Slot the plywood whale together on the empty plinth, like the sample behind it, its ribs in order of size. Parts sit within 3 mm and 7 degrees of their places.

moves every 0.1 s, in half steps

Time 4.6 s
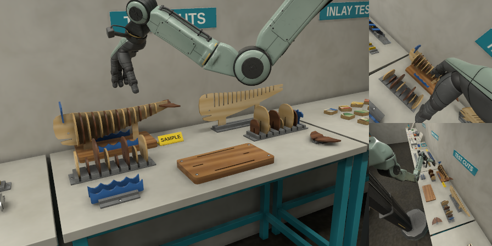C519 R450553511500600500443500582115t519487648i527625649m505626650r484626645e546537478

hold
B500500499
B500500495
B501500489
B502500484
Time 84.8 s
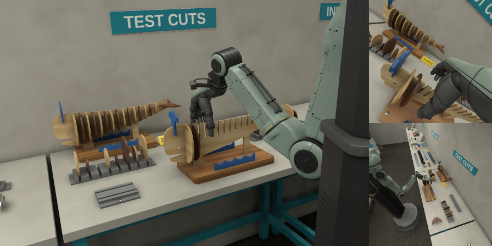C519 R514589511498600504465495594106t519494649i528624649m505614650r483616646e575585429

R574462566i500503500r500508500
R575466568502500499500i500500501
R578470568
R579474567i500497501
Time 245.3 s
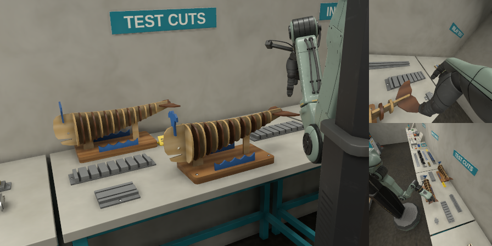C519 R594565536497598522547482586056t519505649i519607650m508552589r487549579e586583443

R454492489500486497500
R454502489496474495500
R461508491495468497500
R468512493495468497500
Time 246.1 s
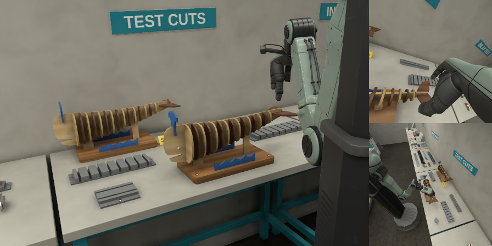C519 R578568533496599515506485599056t519505649i519607650m508552589r487549579e586584440

R478520495495468497500
R478522495495468497500
R481524495497468497500
R481526495496466495500
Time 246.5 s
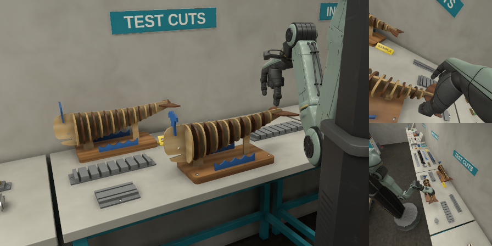C519 R573573531496599511481489598056t519505649i519607650m508552589r487549579e587584439

R481532495495468497500
R485538497495470497500
R490540498497478497500
R494538500500488500500
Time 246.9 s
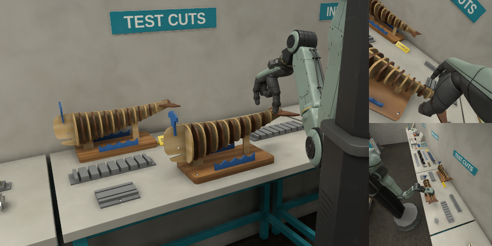C519 R569581531497600507460493591056t519505649i519607650m508552589r487549579e587584437

R497546497
R500552497500500500500
R502544496
R500528497
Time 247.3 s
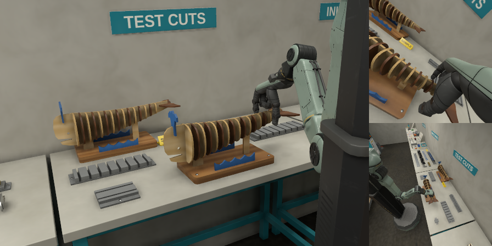C519 R569592530497600506458493590056t519505649i519607650m508552589r487549579e587585430

R502514499
hold
hold
hold
R500500497
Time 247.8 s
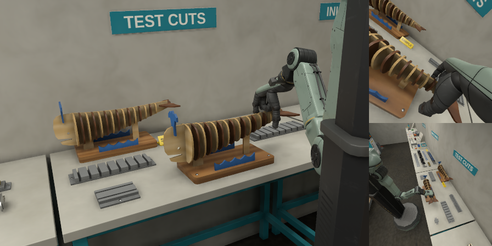C519 R569593530497600507458493591056t519505649i519607650m508552589r487549579e587586429

R502500493
R504500492
R503500495
hold
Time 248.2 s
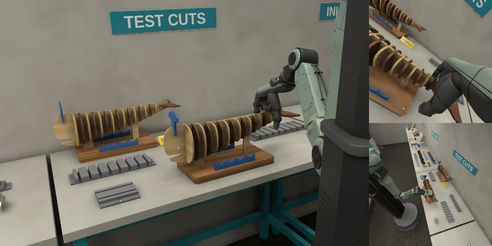C519 R570593528497600507458493591056t519505649i519607650m508552589r487549579e587586428

R500500500
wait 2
R498496504
R496494508
R496486508
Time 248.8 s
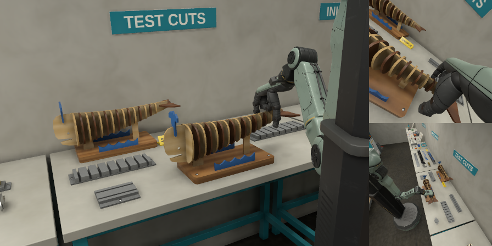C519 R570592529497600506458493591056t519505649i519607650m508552589r487549579e587586429

R496472508
R500448506504500502500
R505430503508500504500
R514420501511500507500
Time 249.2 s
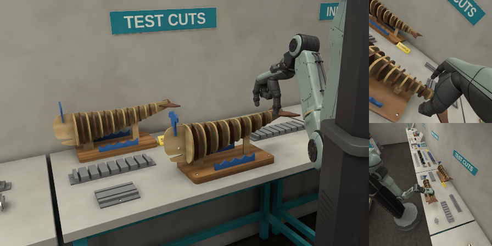C519 R570580531495599511458488590056t519505649i519607650m508552589r487549579e587585435

R520418499514500507500
R523428499514500507500
R524444501511500507500
R520464499508500504500
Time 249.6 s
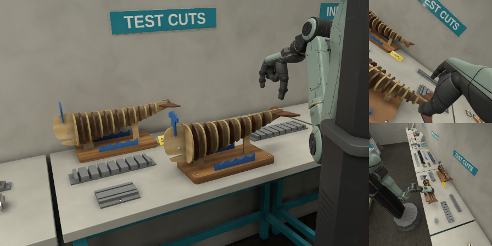C519 R575565531490597521459477588056t519505649i519607650m508552589r487549579e590583441

R513478500504500502500
R504490499
hold
R500500500500500500500
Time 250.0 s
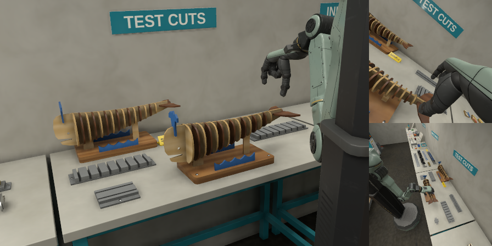C519 R576563531490597522459476588056t519505649i519607650m508552589r487549579e591583442

hold
hold
hold
hold
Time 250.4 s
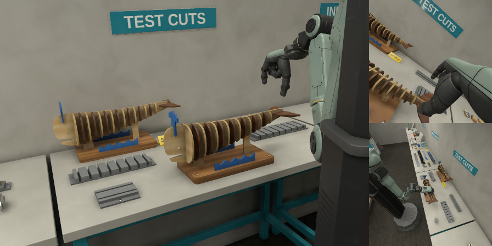C519 R576563531490597522459476588056t519505649i519607650m508552589r487549579e591583442

hold
hold
hold
hold
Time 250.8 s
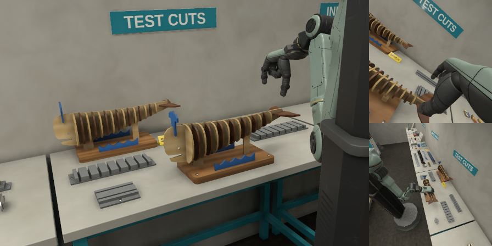C519 R576563531490597522459476588056t519505649i519607650m508552589r487549579e591583442

done
